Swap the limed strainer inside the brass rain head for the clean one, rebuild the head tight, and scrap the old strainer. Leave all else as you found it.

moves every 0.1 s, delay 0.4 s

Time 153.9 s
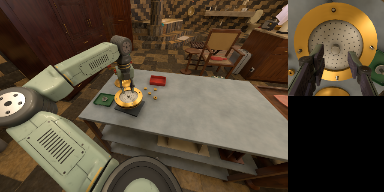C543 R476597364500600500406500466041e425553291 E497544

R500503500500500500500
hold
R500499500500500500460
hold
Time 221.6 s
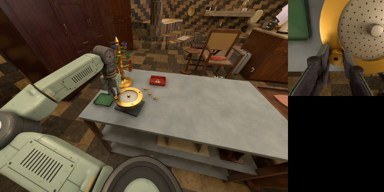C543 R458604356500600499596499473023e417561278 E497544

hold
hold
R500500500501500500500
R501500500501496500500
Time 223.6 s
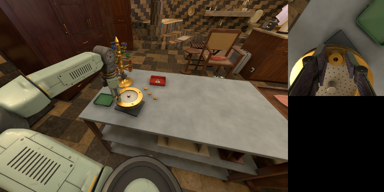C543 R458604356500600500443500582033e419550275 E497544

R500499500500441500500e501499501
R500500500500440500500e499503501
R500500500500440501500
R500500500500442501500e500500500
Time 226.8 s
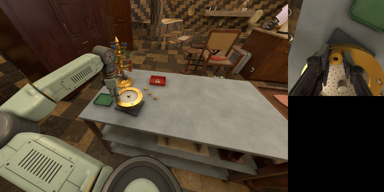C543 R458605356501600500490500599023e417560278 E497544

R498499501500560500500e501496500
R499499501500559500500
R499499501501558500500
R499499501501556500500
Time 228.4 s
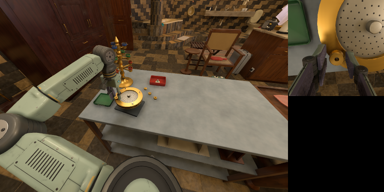C543 R458604356500600499595500469033e416565280 E497544

R500500500500441500500
R500500500500440500500
R500500500500440500500
R500500500500442500500
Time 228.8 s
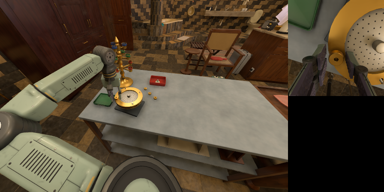C543 R458605356500600500596500527033e416561278 E497544

R500499500500442500500e503489496
R500500500500442500500e501496498
R499500500500441500500e499501499
R500500500501441500500e499502499
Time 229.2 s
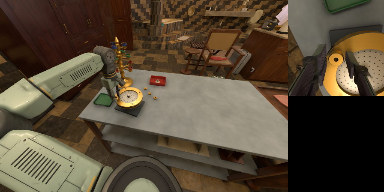C543 R458605356500600500538500593033e418553276 E497544

R500500500501442500500e501497499
R500500500500441500500e500500500
R500500500500441500500e500500500
R500500500500441500500e499503500
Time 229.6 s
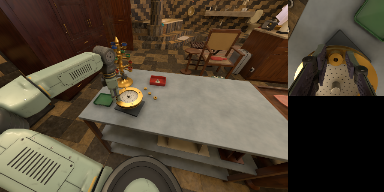C543 R458605356500600500452500588033e419551275 E497544

R500499500500441500500
R500500500500441500500e500500500
R500500500500442500500e500500500
R500501500500442500500e499504502
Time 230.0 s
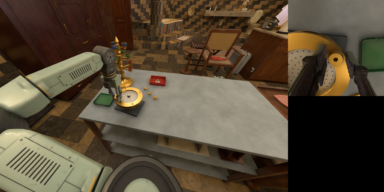C543 R458605356500600500402500517033e419550275 E497544

R500500500500440500500e500499500
R500500500500441500500e499503501
R500499500500441500500e500500500
R500500500500440500500e500500500
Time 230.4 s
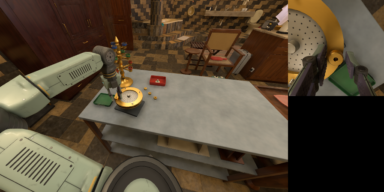C543 R458604356500600500425500434033e419550275 E497544

R500500500500441500500e501498500
R500500500500441500500
R500500500500455500467
R500500500500478500500
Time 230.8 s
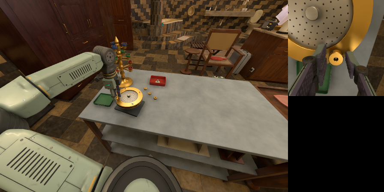C543 R458604356500600500505500400033e419551275 E497544

R500500500
hold
hold
hold
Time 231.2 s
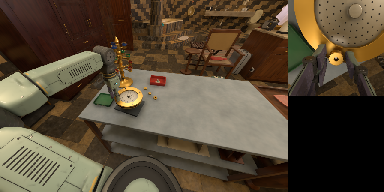C543 R458604356500600500571500429031e420547274 E497544

hold
hold
hold
hold
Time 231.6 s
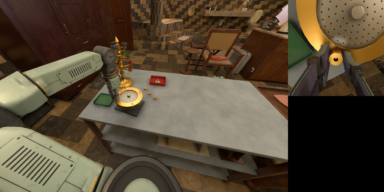C543 R458605356500600500572500431023e420546274 E497544

R499500500500524500500e496511503
R499500500500549500500
R499500500500559500500
R499500500500559500500
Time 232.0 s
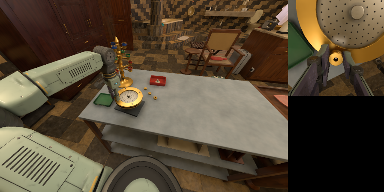C543 R458605356500600500572500430023e420546274 E497544

R499500500500558500500
R500500500500559500500e495521505
R500499500500560500500
R500499500500559500500e499503500
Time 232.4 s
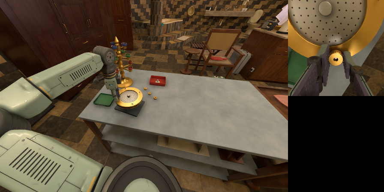C543 R458605356500600500510500400023e418552276 E497544

R499499500500560500500e500498499
R499499500500560500500e500501500
R500499500500559500500e500499499
R500499500500560500500
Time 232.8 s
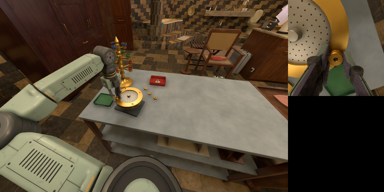C543 R458605356500600500429500430023e417560278 E497544

R500499500500558500500e500498499
R500499500500558500500e500497498
R500499500500559500500e500502501
R500499500500560500500e501497500
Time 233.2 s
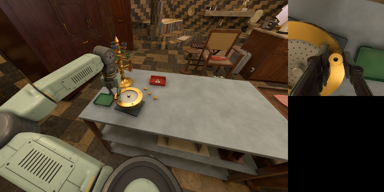C543 R458605356500600500401500513023e417560278 E497544

R499499500500559500500
R499499500499558500500e500499500
R499499500499558500500e501496500
R500499500500559500500
